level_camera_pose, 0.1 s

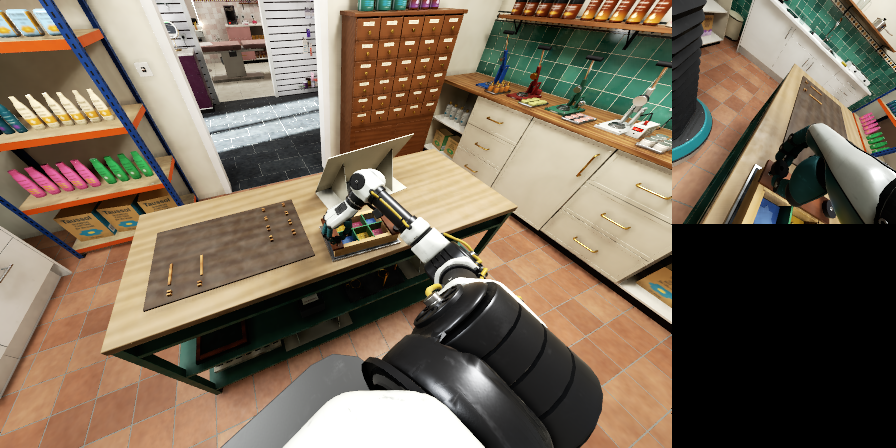R 7 582 494, 0 100 0, -95 0 -32, 19, tips 15 30 124, 24 64 125, 6 64 124, -10 43 56, -22 41 51. Base. Head -40 46. Camera 693, 0 72 69, 100 0 0
R502646373500600500405500468019t500500500i500500500m500500500r500500500l500500500 B500500500 E500500

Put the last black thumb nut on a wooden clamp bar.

R502647373500600500405500468005t501511496i499493498m500495498
